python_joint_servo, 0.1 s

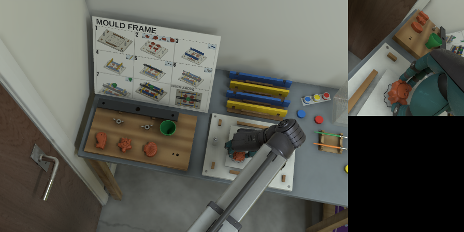R joints 30 80 213 33 -100 -120, 624 -220 33, -1 3 -100, 0 100 3, 34, tips 15 23 123, 24 73 123, 6 73 123, -8 28 64, -17 31 56. Torso joints 672. Base. Camera 165 -93 1318, 40 8 -92, 18 -98 -1
arm.servo_j([0.518, 1.388, 0.213, 0.581, -1.745, -2.089])
arm.gripper.move(0.034)
arm.move_thumb(0.015, 0.023, 0.123)
arm.move_index(0.024, 0.073, 0.123)
arm.move_middle(0.006, 0.073, 0.123)
arm.move_ring(-0.008, 0.028, 0.064)
arm.move_little(-0.017, 0.031, 0.056)
torso.move(0.672)
base.move(0.000, 0.000, 0.000)

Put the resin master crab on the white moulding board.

arm.servo_j([0.520, 1.378, 0.215, 0.584, -1.742, -2.094])
arm.gripper.move(0.019)
arm.move_thumb(0.017, 0.040, 0.118)
arm.move_index(0.023, 0.062, 0.121)
arm.move_middle(0.006, 0.065, 0.121)
arm.move_ring(-0.008, 0.029, 0.062)
arm.move_little(-0.016, 0.031, 0.057)
